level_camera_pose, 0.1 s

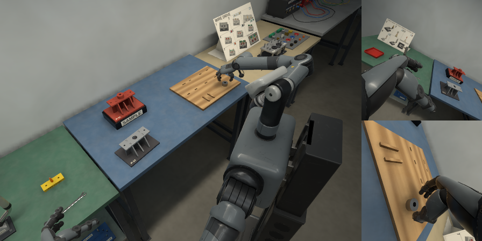R 255 903 1283, 9 94 32, -96 0 28, 52, tips 17 13 124, 27 81 125, 6 81 124, -13 40 67. L -323 647 272, 27 50 82, 96 -9 -26, 96, tips 17 13 122, 29 -106 123, 6 -107 125, -18 -107 121. Base. Camera 954, -3 70 71, 100 4 0
R564726571509594532404500528052t500500500i500500500m500500500r500500500 L419662318527550582596491474096t500500500i500500500m500500500r500500500 B500500500

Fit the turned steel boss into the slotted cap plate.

R564729571510594533404500528052
